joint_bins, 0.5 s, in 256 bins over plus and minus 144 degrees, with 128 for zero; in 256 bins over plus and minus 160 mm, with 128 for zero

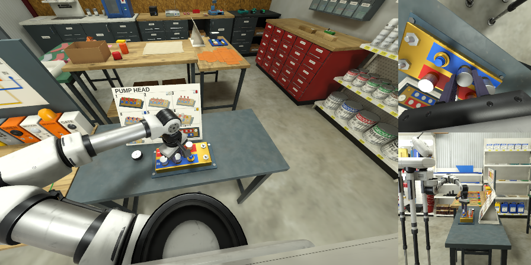R joints -79 103 93 139 84 78 -108, 555 50 86, 1 0 -100, -74 67 -1, 33. Torso joints 668. Base. Head -7 50. Camera 246 -10 606, 64 -8 -76, -12 -99 0

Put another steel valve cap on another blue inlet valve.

128 126 127 128 129 131 184 52 129 128 128 128 128 128
